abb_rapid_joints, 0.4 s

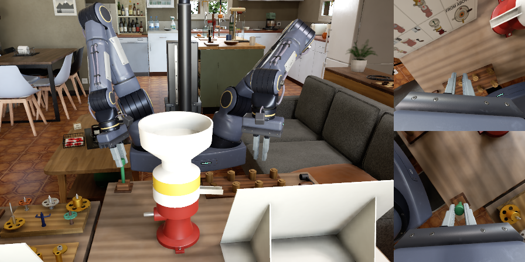R joints -11 -6 -34 146 -14 30 -73, 241 -249 107, 13 22 -97, 87 -49 0, 20. L joints 21 27 44 100 -40 73 7, 442 178 202, 0 0 -100, -50 -86 0, 14. Torso joints 467. Base. Camera 1280 -121 614, -93 12 -36, 13 99 0
T_ROB_R: MoveAbsJ [-10.9,-6.1,-33.7,146.0,-13.8,30.3,-73.5], vmax, fine, tool0;
T_ROB_R: g_MoveTo 20.2;
T_ROB_L: MoveAbsJ [21.3,27.4,43.9,100.2,-39.6,72.6,7.0], vmax, fine, tool0;
T_ROB_L: g_MoveTo 13.9;
Set_torso [467.2];
Set_base [0.0,0.0,0.0];

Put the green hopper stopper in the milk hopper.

T_ROB_R: MoveAbsJ [-12.0,-18.1,-24.4,141.2,-17.1,48.0,-63.1], vmax, fine, tool0;
T_ROB_R: g_MoveTo 0.2;
T_ROB_L: MoveAbsJ [21.3,27.3,43.9,100.2,-39.6,72.6,7.0], vmax, fine, tool0;
Set_base [0.1,0.1,0.0];
